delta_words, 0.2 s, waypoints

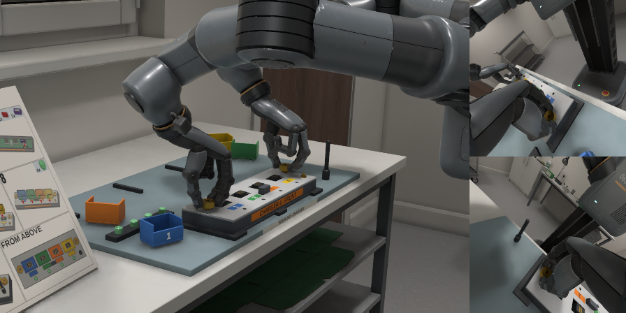R 115 410 1514, 0 100 0, 93 0 -38, 18, tips 16 31 123, 25 66 125, 6 65 124, -13 40 65. L -33 410 1264, 0 100 0, -80 0 -60, 18, tips 17 -30 123, 25 -66 125, 6 -64 124, -13 -40 66. Base. Camera 476, 1 26 97, 100 -4 0

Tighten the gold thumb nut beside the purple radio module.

R right 2 away 2 cw 29 close 15t502510497i499494498m500494498r500500497 L right 1 cw 29 close 16t501488496i499506498m500507498r500500498 B500500500
